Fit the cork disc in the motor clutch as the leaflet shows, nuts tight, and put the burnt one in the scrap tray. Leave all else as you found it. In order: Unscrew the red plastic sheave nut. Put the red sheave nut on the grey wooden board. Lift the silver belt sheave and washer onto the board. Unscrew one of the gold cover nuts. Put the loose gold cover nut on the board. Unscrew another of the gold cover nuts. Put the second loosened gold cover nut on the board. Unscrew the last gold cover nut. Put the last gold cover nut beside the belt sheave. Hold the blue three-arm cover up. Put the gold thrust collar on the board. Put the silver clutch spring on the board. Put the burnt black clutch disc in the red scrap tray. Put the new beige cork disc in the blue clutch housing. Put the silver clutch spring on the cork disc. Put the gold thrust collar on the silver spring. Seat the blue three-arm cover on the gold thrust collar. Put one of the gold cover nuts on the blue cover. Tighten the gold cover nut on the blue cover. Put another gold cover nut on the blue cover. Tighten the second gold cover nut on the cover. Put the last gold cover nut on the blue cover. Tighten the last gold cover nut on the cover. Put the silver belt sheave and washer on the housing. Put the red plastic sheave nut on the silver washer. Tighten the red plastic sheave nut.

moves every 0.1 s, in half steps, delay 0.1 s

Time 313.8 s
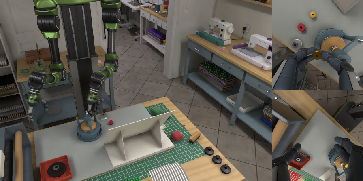C533 R347724526500600501538499592090t500446646i512553646m488553647e355705620 L429741553501600501443501418016t500518645i512485646m488485646e451702651

L500498506500634503500t500490496i500506498m500507498
L500498506500634503500t500489496i500507498m500508498
L500498506501634501500
L500498506501626501500t500492497i500505498m500506498
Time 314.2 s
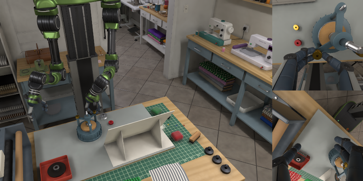C533 R347724526500600501538499592090t500446646i512553646m488553647e355705620 L428741553501600499401501485016t500518645i512485646m488485646e452699641

L500498506503584503500t500497499i500502499m500502499
L501498504501532501500t500501500i500499500m500499500
L501498504500464500500t500503500i500498500m500498500
L503498503500412500500t500504500i500497500m500497500
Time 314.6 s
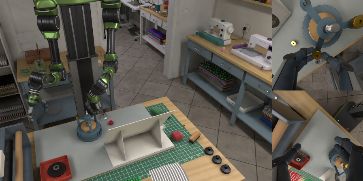C533 R347724526500600501538499592090t500446646i512553646m488553647e355705620 L428741553500600500408500540018t500518645i512484646m488484647e451695632

L503498503500382500500t500504500i500497500m500497500
L501498501500370500500t500502500
L500498500499368501500i500497500m500496500
L500498500497368500500t500497501i500503501m500505500
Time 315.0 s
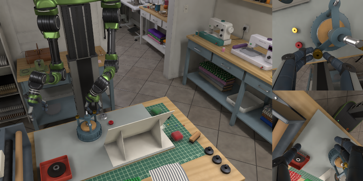C533 R347724526500600501538499592090t500446646i512553646m488553647e355705620 L429741553501600501402501479025t500523645i512481646m488481647e452699642

L500498500497368500500m500505500
L501498499497376500500t500496500i500504500
L500496500494414500500t500499499i500501499m500501499
L500496500494464500500t500495498i500503498m500502498
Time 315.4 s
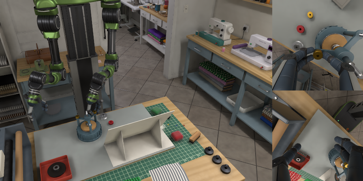C533 R347724526500600501538499592090t500446646i512553646m488553647e355705620 L429741553500600502448502415020t500521646i512483647m488484647e451702651

L500498503497532500500t500492497i500505498m500506497
L500498503500586500500t500494498m500505498
L500498503500620500500t500494498m500505499
L500498503500632500500t500493498i500505499m500505499
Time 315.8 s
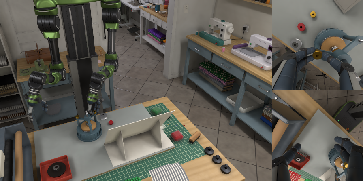C533 R347724526500600501538499592090t500446646i512553646m488553647e355705620 L429741553501600501444501417017t500519645i512485646m488485645e451702651

L498498504500634503500t500492497i500505498m500506498
L500498506500634503500t500491497i500506498m500507498
L500498506501634501500t500491497
L500498506501626501500t500493498i500505499m500506499
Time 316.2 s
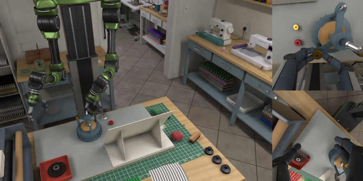C533 R347724526500600501538499592090t500446646i512553646m488553647e355705620 L428741553501600500401501485016t500518644i512485646m488485646e452699641

L501496504501586501500t500498499i500502499m500502499
L501498504501532501500t500501500i500499500m500499500
L501498504501464501500t500503500i500498500m500498500
L500498503500412500500t500503500i500497500m500497500
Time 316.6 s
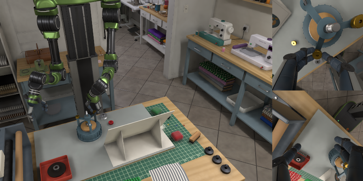C533 R347724526500600501538499592090t500446646i512553646m488553647e355705620 L428741553500600500408500540018t500519644i512484646m488484646e452695633

L501498501500382500500t500503500m500497500
L501498501500370500500t500501500
L500498500499368501500t500501500i500497500m500496500
L500498500497368500500t500498501i500503501m500503501
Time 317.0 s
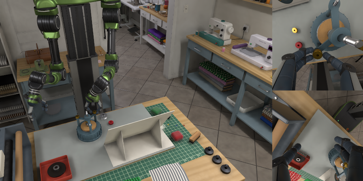C533 R347724526500600501538499592090t500446646i512553646m488553647e355705620 L429741553501600501402501479024t500522645i512481646m488481646e452699642

L500498500497368500500t500497501
L501498499497374500500t500497501i500504500m500505500
L500498500494414500500t500500499i500501499m500501499
L500498500494464500500t500496498i500503498m500503498
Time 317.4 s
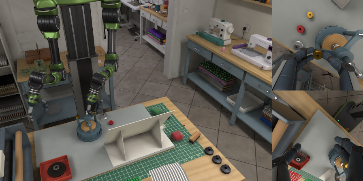C533 R347724526500600501538499592090t500446646i512553646m488553647e355705620 L429741553500600502448502415020t500521646i512483647m488484647e451702651

L500498503497532500500t500492497i500505498m500506498
L500498503500586500500t500495499i500503499m500504499
L500498503500620500500t500495499i500504499m500504499
L500498503500632500500t500494498i500505499
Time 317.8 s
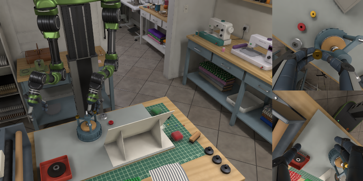C533 R347724526500600501538499592090t500446646i512553646m488553647e355705620 L428741553500600501444501417017t500519644i512484646m488485646e451702651

L500498503499634501500t500493497i500506498m500505498
L501498504500636503500t500492497m500506498
L501498504501634501500t500492497i500507498
L501496504503626503500t500494498i500505498m500505498
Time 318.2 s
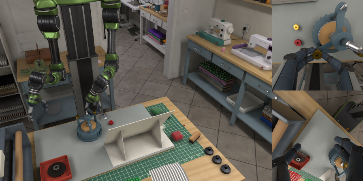C533 R347724526500600501538499592090t500446646i512553646m488553647e355705620 L428741553501600500401501484016t500518644i512485646m488485646e452699642

L501496504503586503500t500498499i500502499m500501499
L500496503501534501500t500501500i500499500m500499500
L500498503500466500500t500502500i500498500m500498500
L500498503500412500500t500503500i500497500m500497500
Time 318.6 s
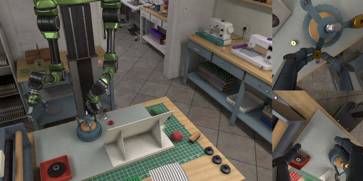C533 R347724526500600501538499592090t500446646i512553646m488553647e355705620 L428741553500600500408500540018t500519644i512484646m488484646e452695633

L500498503500382500500t500503500i500497500m500497500
L501498501500372500500t500502500m500498500
L501498501499368501500i500497500m500496500
L501498501497368500500t500498501i500503501m500503501
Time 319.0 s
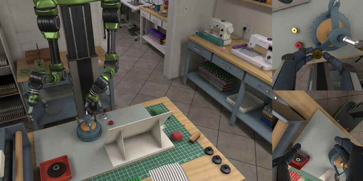C533 R347724526500600501538499592090t500446646i512553646m488553647e355705620 L428741553501600501402501479024t500522644i512481646m488481646e452699642

L501498501497368500500
L500498500497376500500t500497501
L500498500496414501500t500500501i500501500m500501500
Lt500497499i500502499m500502499
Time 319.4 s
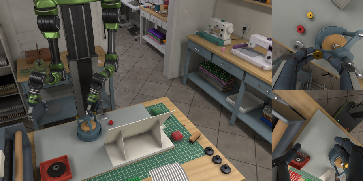C533 R347724526500600501538499592090t500446646i512553646m488553647e355705620 L429741553500600502448502415021t500521645i512483647m488483647e451702651

Lt500491496i500508497m500508497
L501498501499498499500t500488496i500509497m500510497
Lt500492497i500507498m500508497
Li500506498
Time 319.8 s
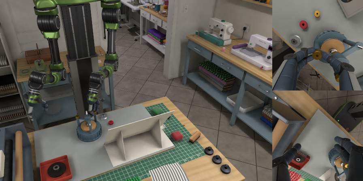C533 R347724526500600501538499592090t500446646i512553646m488553647e355705620 L429741553500600500465500406016t500518644i512485646m488484646e451702653

L500498503500508500500m500508497
L500498503500546500500
L500498503500588500500t500492497
L500498503500618500500i500507497
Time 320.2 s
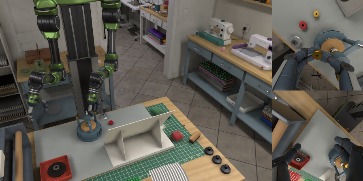C533 R347724526500600501538499592090t500446646i512553646m488553647e355705620 L429741553500600500457500410016t500518644i512485646m488485646e451702652

L498498504501630501500t500491497
L500498506501634501500t500490497i500508497m500509497
L500498506500634503500
L500498506500634503500
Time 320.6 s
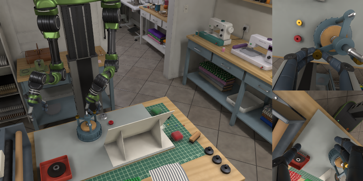C533 R347724526500600501538499592090t500446646i512553646m488553647e355705620 L428741553501600500406501465016t500518644i512486646m488485646e452700644

L500498506501626501500t500493498i500506498m500506498
L500498506501586501500t500498499i500502499m500502499
L501498504501532501500t500501500i500499500m500499500
L501498504501464501500t500503500i500498500m500498500
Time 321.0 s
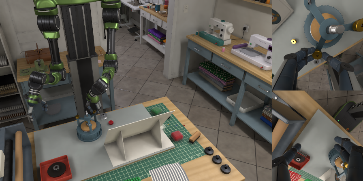C533 R347724526500600501538499592090t500446646i512553646m488553647e355705620 L428741553500600499407501538016t500518645i512485646m488484646e452695633

L501498501500412500500t500504500i500498500m500497500
L501498501500380500500t500504500i500497500m500497500
L501498501500370500500t500502500
L501498501499368501500i500496500m500497500
